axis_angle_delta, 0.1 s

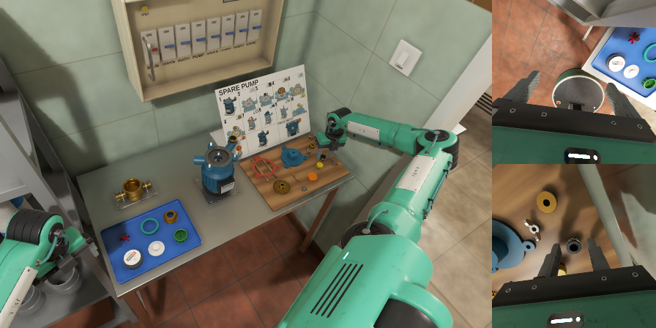R 370 -780 31, 0 0 -100, -64 -77 0, 44. L 608 155 205, 0 0 -100, 0 -100 0, 110. Base. Camera 155 158 996, 34 -54 -77, -78 -62 9

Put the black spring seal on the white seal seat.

right position: 0.0 0.0 0.0; rotation: 0.70 0.72 0.01 0.1; gripper: 0.4
left position: 0.0 0.0 0.0
base: 0.0 0.0 0.0
